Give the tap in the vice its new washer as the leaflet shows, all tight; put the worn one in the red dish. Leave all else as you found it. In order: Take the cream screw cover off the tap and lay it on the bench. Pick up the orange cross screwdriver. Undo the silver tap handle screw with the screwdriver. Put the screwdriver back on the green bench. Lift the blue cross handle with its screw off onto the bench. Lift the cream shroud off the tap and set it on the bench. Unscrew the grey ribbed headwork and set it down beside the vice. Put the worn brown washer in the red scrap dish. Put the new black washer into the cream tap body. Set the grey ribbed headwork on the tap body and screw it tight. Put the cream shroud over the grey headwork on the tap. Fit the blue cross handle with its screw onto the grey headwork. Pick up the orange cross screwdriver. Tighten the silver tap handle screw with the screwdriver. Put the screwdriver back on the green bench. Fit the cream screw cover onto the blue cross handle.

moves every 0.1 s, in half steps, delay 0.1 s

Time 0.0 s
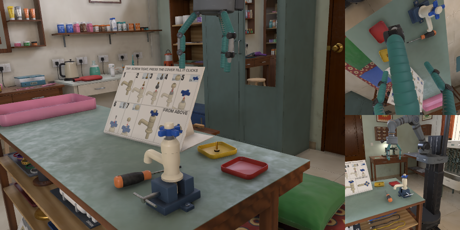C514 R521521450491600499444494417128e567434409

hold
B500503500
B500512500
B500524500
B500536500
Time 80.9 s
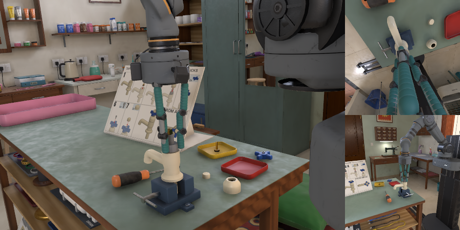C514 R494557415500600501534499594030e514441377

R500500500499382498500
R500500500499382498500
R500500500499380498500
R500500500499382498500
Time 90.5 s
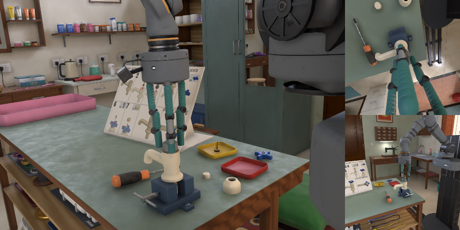C514 R494557414500600500586500449041e514444375

R502498499502618499500
R499500498502618499500e499510488
R500500500502618499500
R500500500500618500500
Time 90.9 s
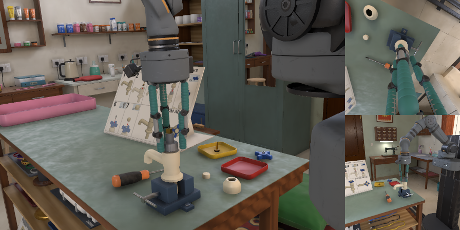C514 R494556415500600500514500401041e514446373

R501500502500606500500
R500500500502564499500
R499500498502522499500
hold
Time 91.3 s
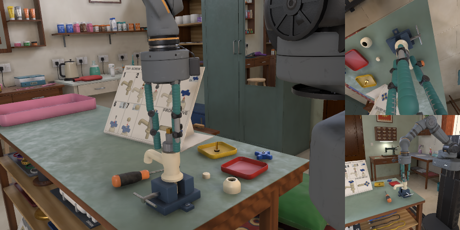C514 R494557415500600500446500416041e514447372

hold
R501500502500498500481
hold
hold
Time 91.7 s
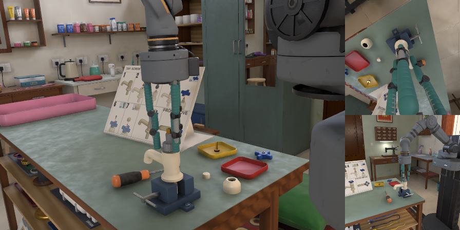C514 R494556415500600500445500417041e514447372

hold
hold
hold
hold
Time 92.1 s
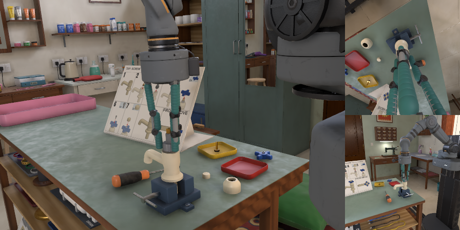C514 R494556415500600500445500417032e514447372

hold
R500500500500490500500
R500500500500446500500
R500500500498404501500
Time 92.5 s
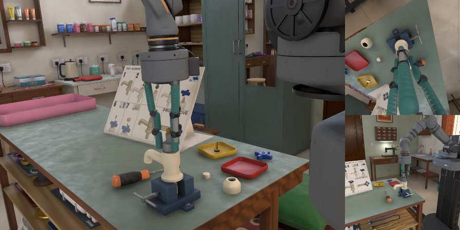C514 R494556415500600500447500415031e514447372

R500500500498386501500
R500500500498380501500
R500500500498382501500e501498504
R500500500498382501500
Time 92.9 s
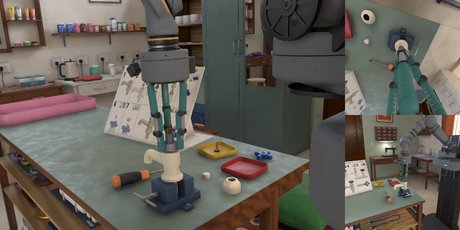C514 R494556415500600500524500403031e514445373

R500500500498382501500
R500500500497382500500
R500500500497382500500
R500500500497382500500
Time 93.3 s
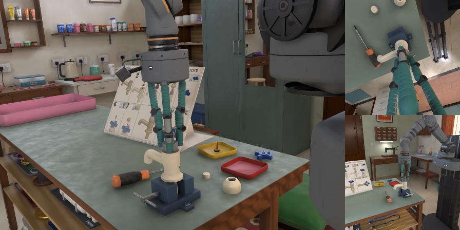C514 R494556415500600501590500457031e514444374

R500500500497382500500
R500500500497382500500
R500500500497382500500
R500500500497380500500e500498507
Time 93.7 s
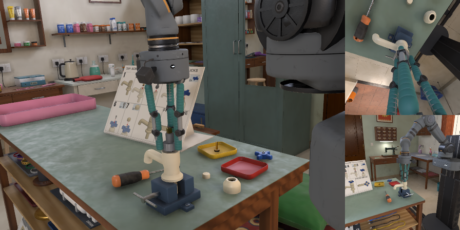C514 R494556415500600501590500543031e514442376

R500500500497382500500
R500500500499382498500
R500500500499382498500
R500500500499380498500
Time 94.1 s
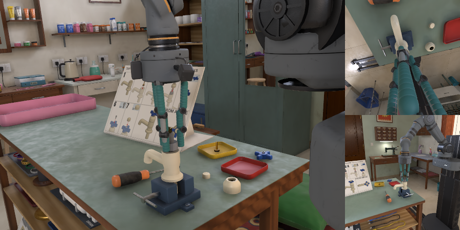C514 R494556415499600501523499597031e514441377

R500500500499382498500
R500500500499382498500
R500500500499380498500
R500500500499392498500
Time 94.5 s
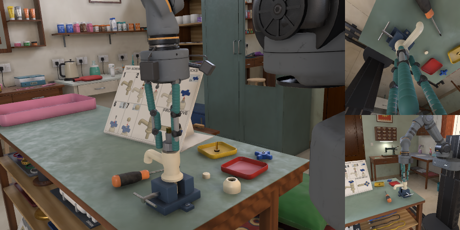C514 R494556415499600500439499579031e515439379

R500500500499436498500
hold
hold
R500500500500500500510
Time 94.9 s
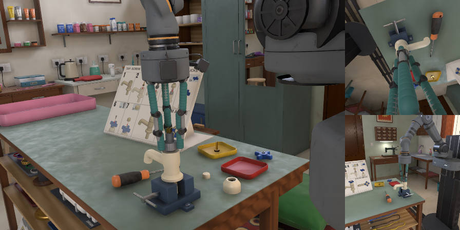C514 R494556415500600500408500539031e515439381

hold
hold
hold
hold
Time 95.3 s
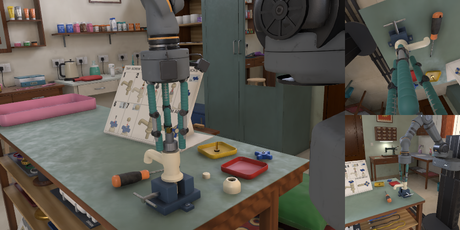C514 R494556415499600500408499539042e516439381

R500500500500532500500e497506492
R500500500500580500500
R500500497499608498500
R500500500500616497500
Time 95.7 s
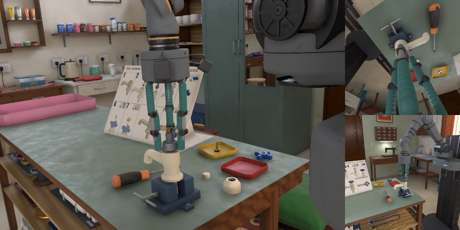C514 R494556415499600500422499563042e515439380

R501500502502618499500
R500500500502618499500
R500500500500618500500
R500500500500618500500
